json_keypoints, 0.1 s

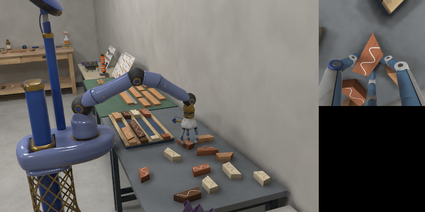R 618 -137 31, -1 0 -100, 96 28 -1, 49, tips 0 -41 151, 24 15 150, -24 15 150. Base. Camera -66 -1655 807, 30 90 -32, 94 -33 -3
{"arm": {"points": [618.6, -137.7, 151.0, 584.4, -146.8, 31.2, 651.0, -127.5, 30.8], "thumb": [0.0, -41.1, 150.6], "index": [23.7, 15.2, 150.2], "middle": [-24.2, 15.3, 150.4]}, "base": [0.0, 0.0, 0.000]}

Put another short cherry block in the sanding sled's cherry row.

{"arm": {"points": [618.7, -137.7, 153.2, 591.7, -144.7, 33.4, 643.9, -129.6, 33.0], "thumb": [0.0, -35.5, 150.1], "index": [21.9, 11.5, 149.4], "middle": [-22.3, 11.5, 149.5]}, "base": [0.0, 0.1, 0.000]}
